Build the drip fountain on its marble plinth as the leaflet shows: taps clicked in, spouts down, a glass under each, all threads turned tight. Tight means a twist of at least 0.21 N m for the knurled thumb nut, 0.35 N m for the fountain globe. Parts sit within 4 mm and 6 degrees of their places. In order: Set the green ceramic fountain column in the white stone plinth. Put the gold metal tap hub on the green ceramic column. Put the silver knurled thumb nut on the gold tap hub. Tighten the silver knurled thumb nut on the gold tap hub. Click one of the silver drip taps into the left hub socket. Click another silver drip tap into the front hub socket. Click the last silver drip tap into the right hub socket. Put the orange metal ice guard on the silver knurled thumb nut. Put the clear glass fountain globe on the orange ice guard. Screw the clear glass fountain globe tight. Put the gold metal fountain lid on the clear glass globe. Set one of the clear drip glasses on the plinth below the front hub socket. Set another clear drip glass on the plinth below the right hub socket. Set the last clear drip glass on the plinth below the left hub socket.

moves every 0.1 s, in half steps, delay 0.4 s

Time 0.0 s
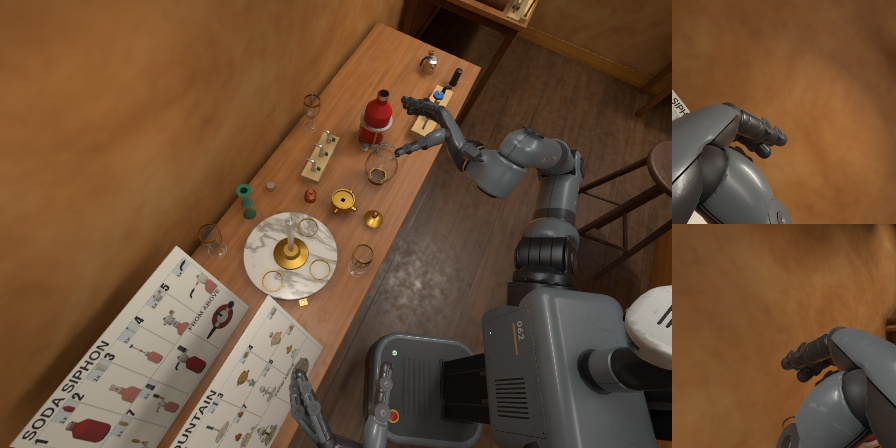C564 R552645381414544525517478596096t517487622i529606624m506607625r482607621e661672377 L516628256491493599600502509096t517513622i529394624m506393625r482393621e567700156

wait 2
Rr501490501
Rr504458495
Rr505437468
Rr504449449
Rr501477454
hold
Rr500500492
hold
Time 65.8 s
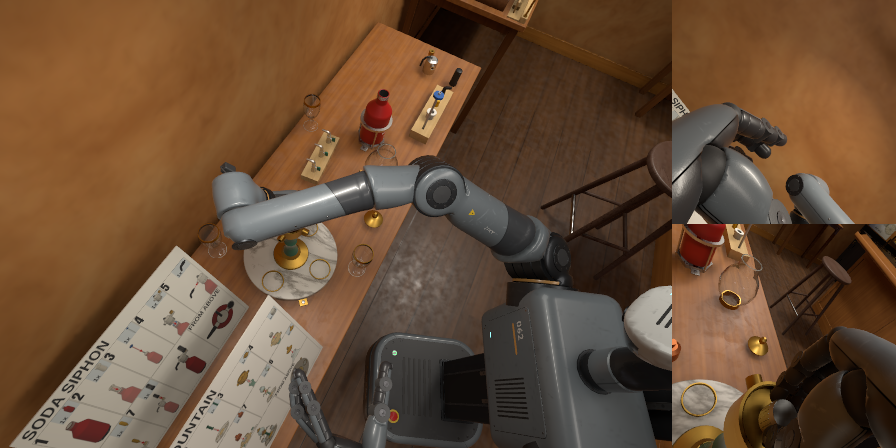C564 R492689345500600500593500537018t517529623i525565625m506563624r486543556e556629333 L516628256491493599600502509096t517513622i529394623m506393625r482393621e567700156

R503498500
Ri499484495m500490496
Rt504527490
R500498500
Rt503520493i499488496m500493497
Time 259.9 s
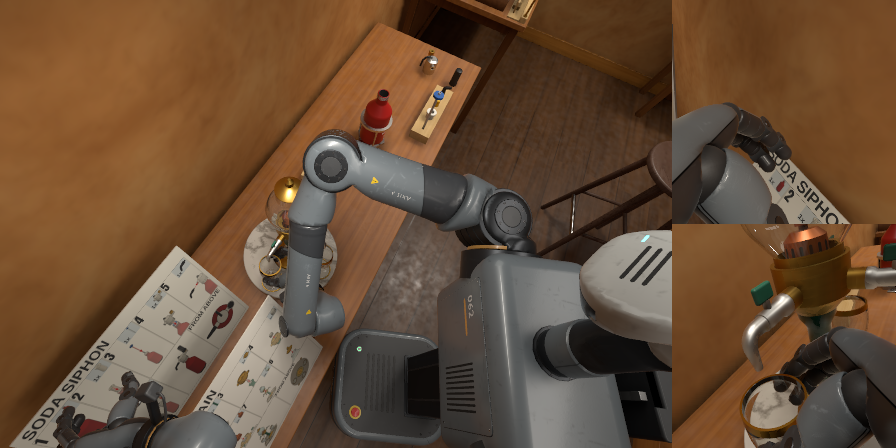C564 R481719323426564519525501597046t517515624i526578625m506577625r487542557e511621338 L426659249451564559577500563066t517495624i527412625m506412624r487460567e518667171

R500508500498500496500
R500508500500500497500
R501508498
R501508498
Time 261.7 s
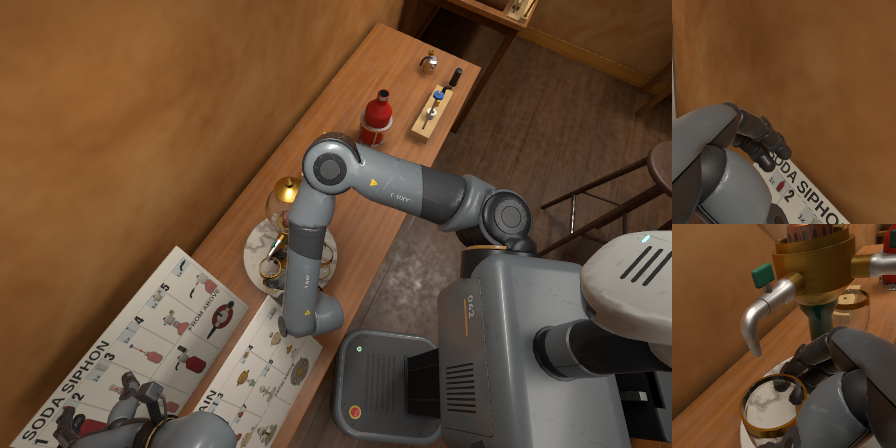C564 R480722323427566518524500597046t517515624i526578625m506577625r486543556e511623338 L426659249451564559577500563066t517495624i527412625m506412624r487460567e518667171

R503500500t500492500i501507500m500509500r500499504
R511492499t500494500r500498506
R521480496r500498506
R531470493r500500505
R539464490r500500504
R547456488
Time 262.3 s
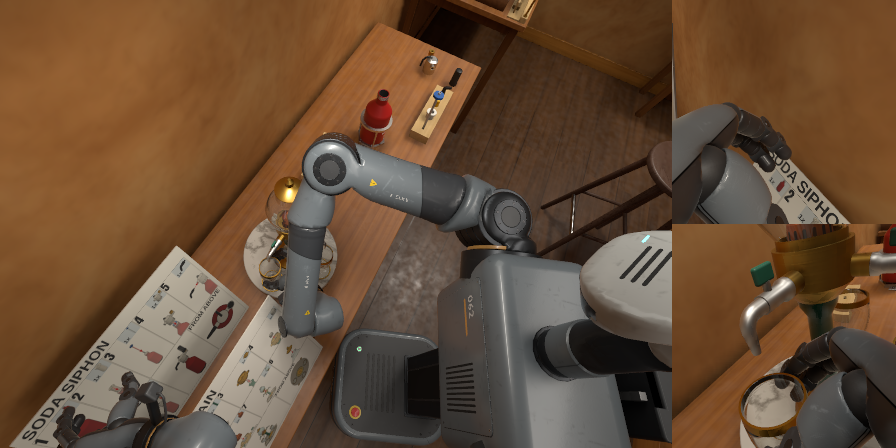C564 R481722323427566518524500597058t517509624i527584625m506583625r487541558e511623337 L426659249451564559577500563066t517495624i527412625m506412624r487460567e518667171

R551452489
R533468493
hold
R500500500
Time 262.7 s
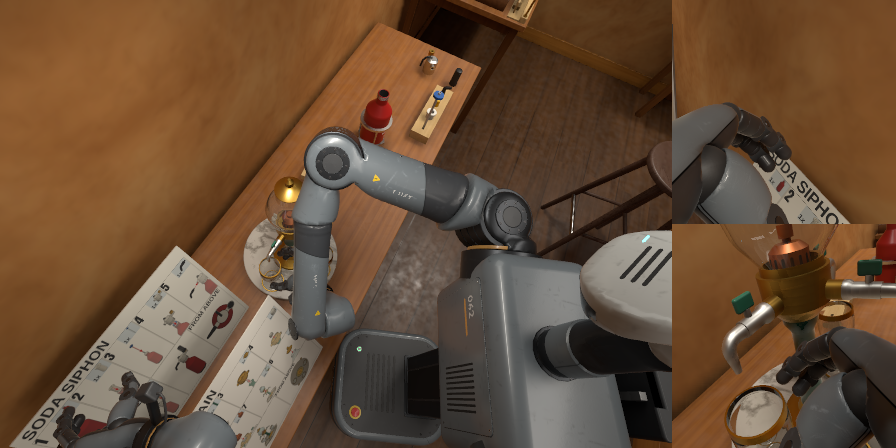C564 R487716321427566517524501597066t517506624i527588625m506588625r487540565e512619338 L426659249451564559577500563066t517495624i527412625m506412624r487460567e518667171

hold
R505494496
R523460477498502496500
R539424457495504494500e511442489
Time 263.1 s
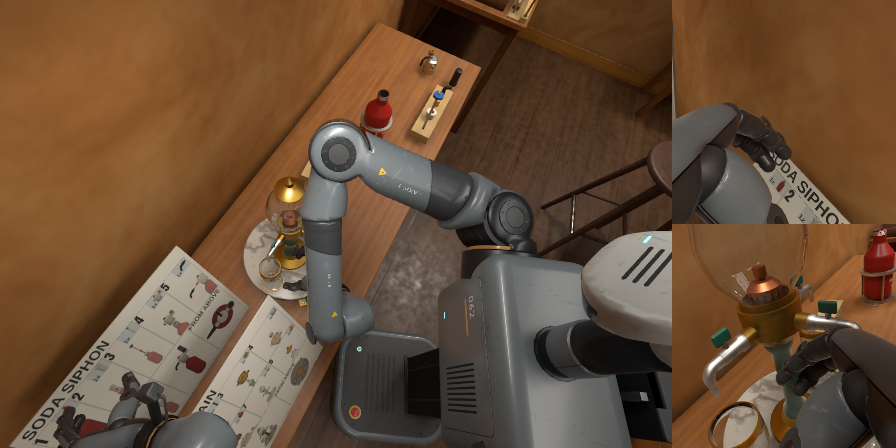C564 R494710319427566518524501597066t517505624i527588625m506588625r487540567e513615339 L426659249451564559577500563066t517495624i527412625m506412624r487460567e518667171

R533408442491506493500e518420476
R514406433491506493500e526408467
R490408429489502491500e532420479
R466412430486498492500
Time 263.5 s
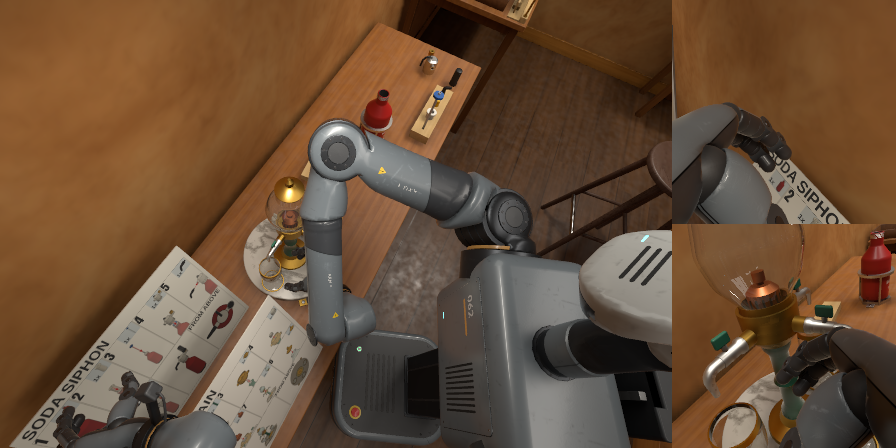C564 R496706317428568518525501597066t517505624i527588625m506588625r487540567e513613338 L425659249451564559577500563066t517495624i527412625m506412624r487460567e518667171

R441422439486494495500
R423432450487486497500
R407444466489474501500
R396454480492462507500
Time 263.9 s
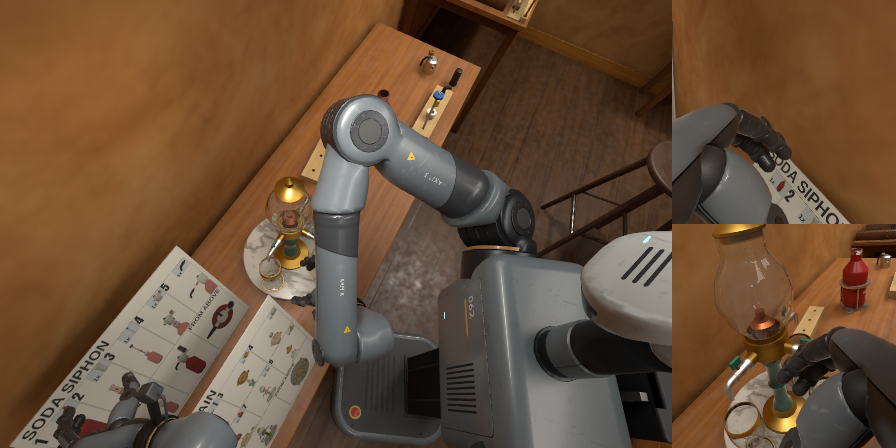C564 R500686303433573514528507596066t517505624i527588625m506588625r487540567e518595333 L426659249451564559577500563066t517495624i527412625m506412624r487460567e518667171

R394466499497452508500
R396474516500448510500
R399480528505448514500
R402484535506448515500
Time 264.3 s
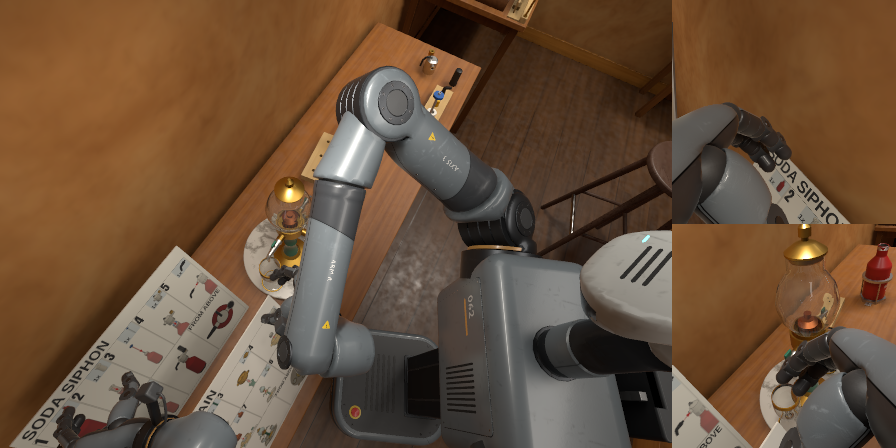C564 R483671291434575500518516597066t517505624i527588625m506588625r487540567e524589338 L426659249451564559577500563066t517495624i527412625m506412624r487460567e518667171

R400484541508448516500
R396484549508450516500
R396486556508456516500
R403488556508462516500
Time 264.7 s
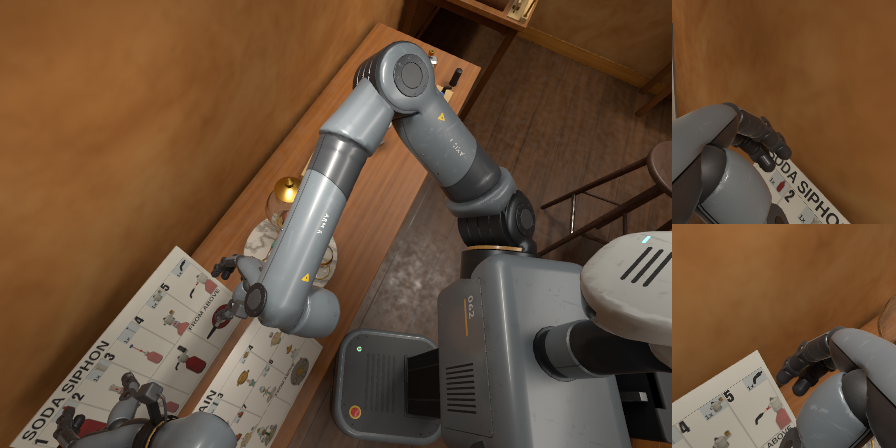C564 R460664293433570476481515597066t517505624i527588625m506588625r487540567e530589349 L426659249451564559577500563066t517495624i527412625m506412624r487460567e518667171

R441494537505476509500
R481500515502492504500
hold
hold
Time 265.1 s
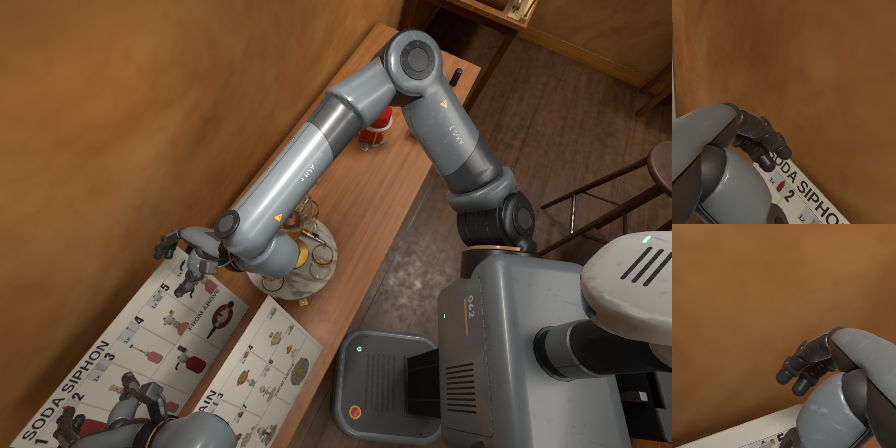C564 R438660303438565456446505584066t517505624i527588625m506588625r487540567e536593361 L426659249451564559577500563066t517495624i527412625m506412624r487460567e518667171

hold
hold
hold
R500502500
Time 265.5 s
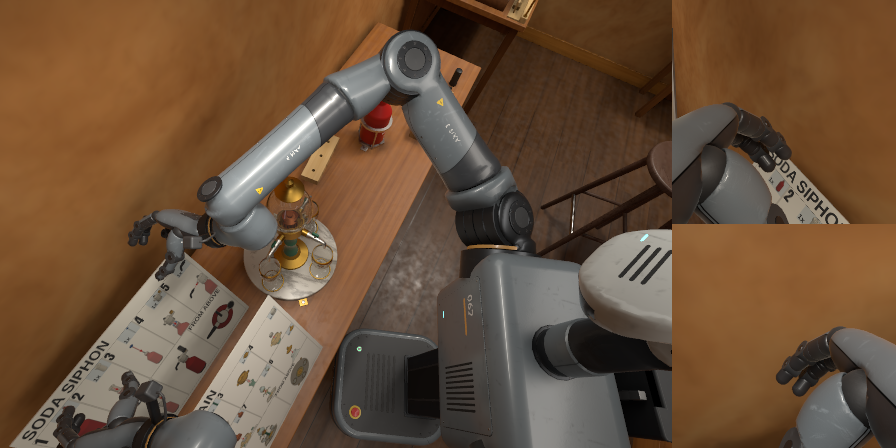C564 R430659308440564452437500578066t517505624i527588625m506588625r487540567e537596364 L426659249451564559577500563066t517495624i527412625m506412624r487460567e518667171

hold
hold
R500500500
hold
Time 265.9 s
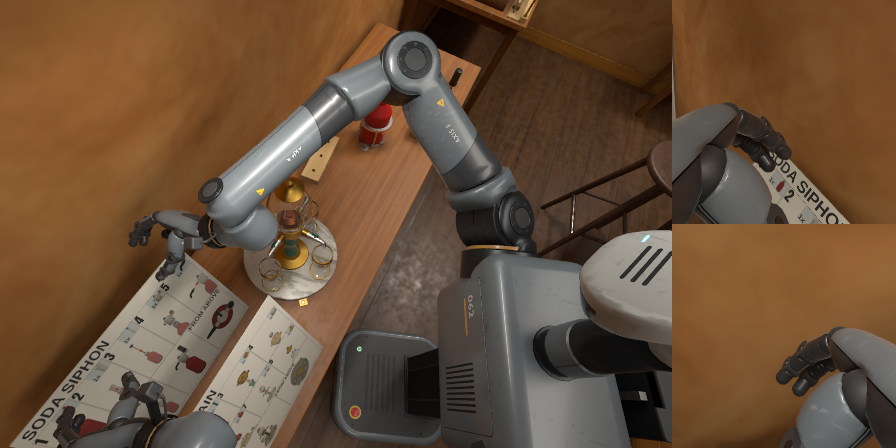C564 R430659308440564452438500578066t517505624i527588625m506588625r487540567e537596364 L426659249451564559577500563066t517495624i527412625m506412624r487460567e518667171

hold
hold
hold
hold
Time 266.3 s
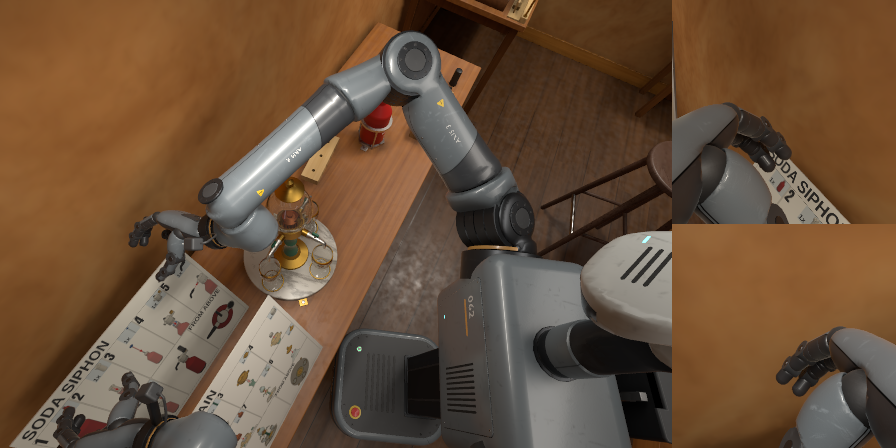C564 R430659308440564452438500578066t517505624i527588625m506588625r487540567e536596364 L426659249451564559577500563066t517495624i527412625m506412624r487460567e518667171

hold
hold
hold
hold
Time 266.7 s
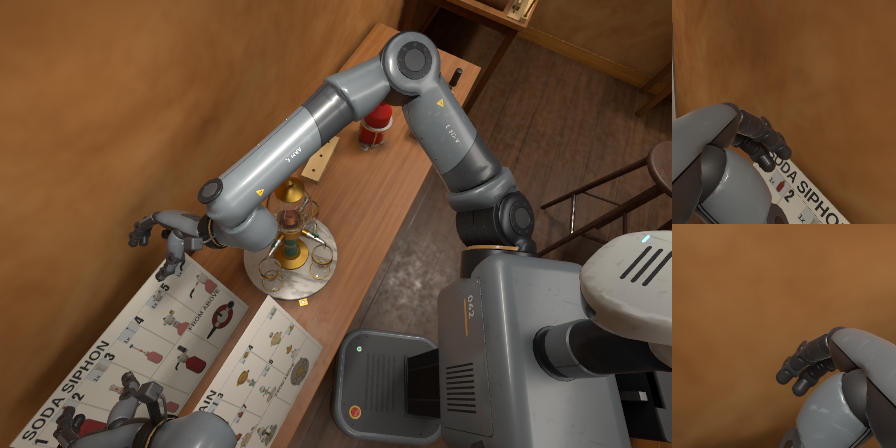C564 R430659308440564452438500578066t517505624i527588625m506588625r487540567e536596364 L426659249451564559577500563066t517495624i527412625m506412624r487460567e518667171

hold
hold
hold
hold
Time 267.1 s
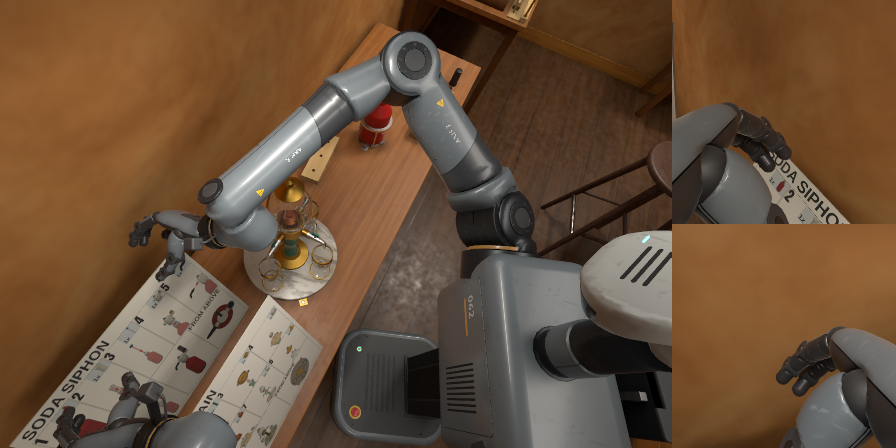C564 R430659308440564452438500578066t517505624i527588625m506588625r487540567e536596364 L426659249451564559577500563066t517495624i527412625m506412624r487460567e518667171

done
